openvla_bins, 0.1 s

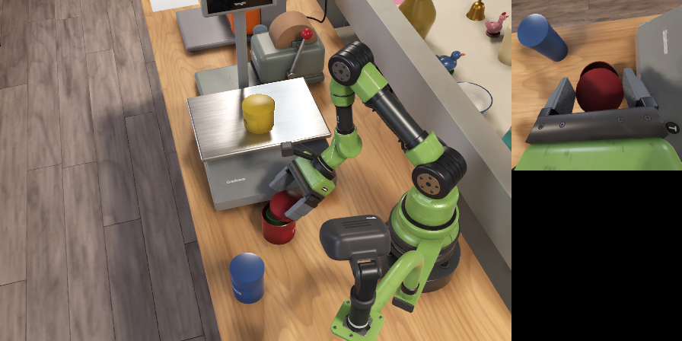R 66 63 1284, -69 65 30, -36 -68 64, 78. Camera 1093, -3 -68 -73

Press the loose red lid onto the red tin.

126 131 130 128 128 128 186
